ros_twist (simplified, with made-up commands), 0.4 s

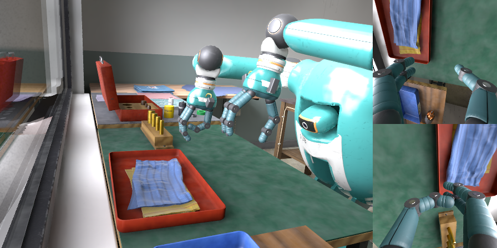R 543 -66 101, 13 -1 -99, 99 -5 13, 0, tips 0 20 112, 12 24 147, -12 24 146. L 511 157 176, 26 -2 -97, -97 4 -26, 80, tips 0 49 145, 12 -48 147, -12 -48 147. Base. Camera 865 696 349, -35 -90 -25, -94 34 6

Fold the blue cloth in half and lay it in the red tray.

right_twist: {linear: {x: -0.087, y: -0.019, z: 0.128}, angular: {x: -0.01, y: -0.16, z: 0.00}}
right_gripper: {position: 0.000}
right_thumb: {thumb_x: 0.000, thumb_y: 0.000, thumb_z: 0.000}
right_index: {index_x: 0.000, index_y: 0.000, index_z: 0.000}
right_middle: {middle_x: 0.000, middle_y: 0.000, middle_z: 0.000}
left_twist: {linear: {x: 0.000, y: 0.000, z: 0.000}, angular: {x: 0.00, y: 0.00, z: 0.00}}
left_gripper: {position: 0.081}
left_thumb: {thumb_x: 0.000, thumb_y: 0.000, thumb_z: 0.000}
left_index: {index_x: 0.000, index_y: 0.000, index_z: 0.000}
left_middle: {middle_x: 0.000, middle_y: 0.000, middle_z: 0.000}
cmd_vel: {linear: {x: 0.000, y: 0.000}, angular: {z: 0.000}}
